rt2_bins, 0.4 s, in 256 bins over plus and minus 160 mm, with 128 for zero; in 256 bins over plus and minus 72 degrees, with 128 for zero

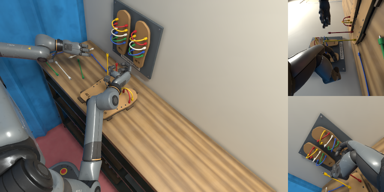R 569 110 216, 29 96 -1, 96 -29 -4, 15, tips 17 24 108, 26 68 109, 6 44 75, -13 40 67. L 541 370 132, 84 16 -51, -36 88 -31, 8, tips 17 -29 108, 25 -63 109, 6 -44 75, -13 -41 67. Base. Camera 166 -424 779, 51 42 -75, 75 -65 15

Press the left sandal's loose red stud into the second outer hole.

0 142 150 88 158 146 131 215 128 128 128 128 128 128 128 128 128 128 128 128 128 133 128 128 128 128 234 128 128 128 128 128 128 128 128 128 128 128 128 128 128 128
